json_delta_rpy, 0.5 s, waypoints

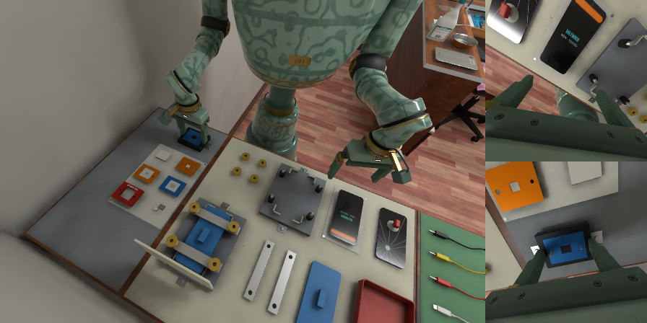R 212 -299 30, 0 0 -100, -38 -92 0, 75. L 373 174 104, 0 0 -100, 0 -100 0, 110. Base. Camera 709 -128 602, -58 0 -82, -7 100 5

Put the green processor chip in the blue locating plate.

{"right": {"position": {"x": 31.1, "y": -5.8, "z": 20.8}, "rotation": {"roll": 0.1, "pitch": -0.2, "yaw": 0.0}}, "left": {"position": {"x": 0.1, "y": -0.1, "z": -0.1}}, "base": {"forward": 0.1, "left": 0.2, "turn_left": 0.0}}
